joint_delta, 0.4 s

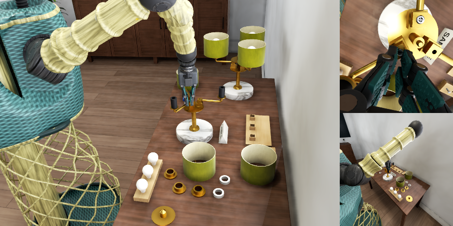R joints 136 44 22 125 -78 -47 -7, 591 -292 222, 1 0 -100, 90 -44 1, 9. Torso joints 689. Base. Camera 1 -1370 937, 35 77 -53, 89 -46 -7

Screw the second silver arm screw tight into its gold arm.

R520442459511538554967491 B500500500
